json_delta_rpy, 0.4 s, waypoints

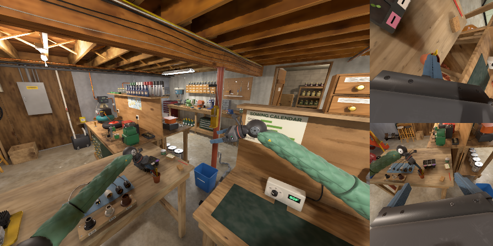R 758 -344 406, 66 63 -40, 72 -69 11, 110. L 973 41 106, 20 -59 -78, -44 -77 46, 0. Camera 156 -25 680, 94 -21 -28, -22 -98 0

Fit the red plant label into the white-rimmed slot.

{"right": {"position": {"x": -0.1, "y": -0.2, "z": 0.0}, "rotation": {"roll": 0.0, "pitch": -0.1, "yaw": 0.0}}, "left": {"position": {"x": 16.0, "y": 9.2, "z": 105.0}, "rotation": {"roll": 13.5, "pitch": -8.4, "yaw": -2.2}}}
